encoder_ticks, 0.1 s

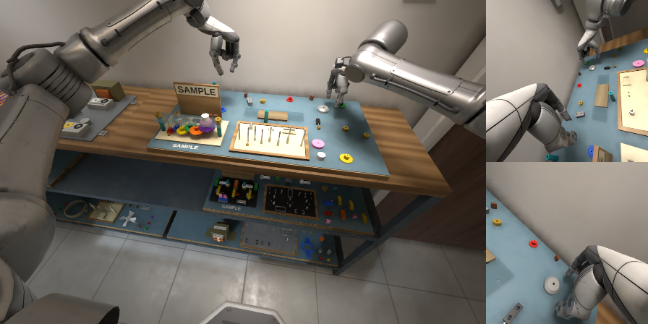R joints 76 50 -64 86 62 -67 46, 807 -193 933, -1 0 -100, 98 17 -1, 34, tips 13 16 134, 16 85 135, 7 47 81, -11 43 71. L joints 79 50 -48 84 88 -74 1, 761 166 1031, -1 0 -100, -67 74 0, 12, tips 15 -30 134, 16 -70 135, 7 -47 80, -11 -43 71. Torso joints 598. Base. Camera 136 13 1296, 67 11 -74, 16 -99 0
2915,2612,1320,3030,2754,1287,2569,34,13,16,134,16,85,135,7,47,81,-11,43,71,2947,2622,1500,3009,3046,1201,2064,12,15,-30,134,16,-70,135,7,-47,80,-11,-43,71,598,0,0,2048

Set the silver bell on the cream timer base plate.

2913,2611,1320,3030,2751,1289,2570,33,13,16,134,17,85,135,6,47,80,-11,43,71,2949,2572,1498,2928,3065,1207,1952,14,15,-29,135,17,-72,135,6,-47,80,-11,-43,71,598,0,0,2048
